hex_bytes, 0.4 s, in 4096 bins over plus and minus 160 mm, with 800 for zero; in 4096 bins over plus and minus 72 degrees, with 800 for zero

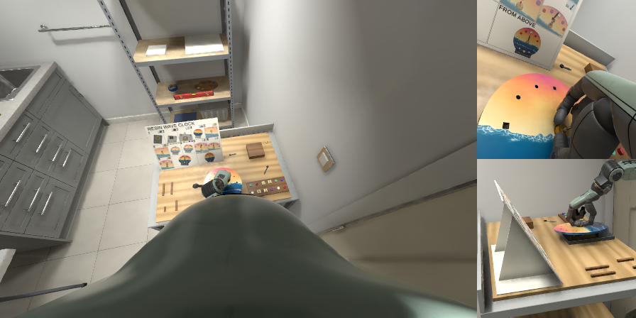R -99 908 392, 1 100 1, 30 -1 96, 3, tips 14 39 128, 26 68 129, 8 54 76, -14 52 68. Base. Camera 968, 0 85 53, 100 0 0

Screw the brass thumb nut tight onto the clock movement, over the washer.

8557F08068038047FFFFF81182E7F580B7DB8068008008008008008008008007FE
